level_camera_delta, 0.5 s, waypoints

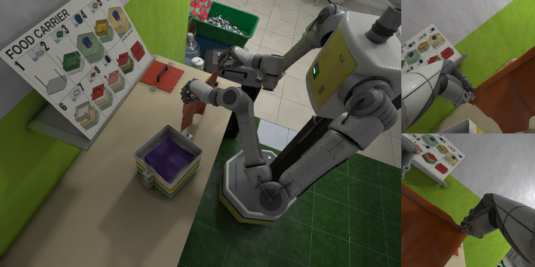R 188 697 833, -58 78 26, -71 -63 32, 0, tips 16 38 136, 26 51 134, 7 54 137, -11 51 132. L 51 712 635, -34 91 24, 75 42 -51, 0, tips 16 -38 135, 24 -53 135, 6 -54 136, -11 -51 131. Base. Camera 1817, 11 83 54, 99 -14 0

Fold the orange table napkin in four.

R470558521493498485500t503524492i497491496m500493497r500500500 L470559521494500493500t502479493i498511495m500507497r500500500 B500500500
